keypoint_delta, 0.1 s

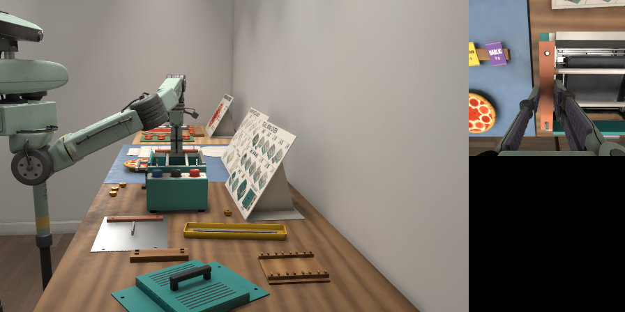R -217 319 1719, 0 100 0, 13 0 -99, 23. Base. Camera 473, 0 20 98, 100 -2 0

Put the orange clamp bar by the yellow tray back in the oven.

R500500500498500515502500485 B500500500
